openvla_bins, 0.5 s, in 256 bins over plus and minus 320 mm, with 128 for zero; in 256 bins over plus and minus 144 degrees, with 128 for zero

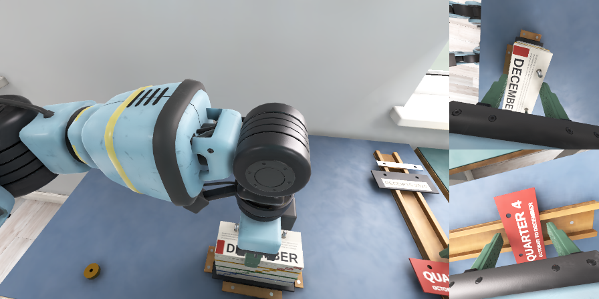R 436 236 398, 0 72 69, -14 69 -71, 77. L 47 149 360, 0 72 70, 15 -69 71, 56. Base. Head 0 44. Camera 1234, 0 -72 -69

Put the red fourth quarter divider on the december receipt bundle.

126 124 125 128 128 128 119 128 125 125 128 128 128 162 128 128 128 128 128
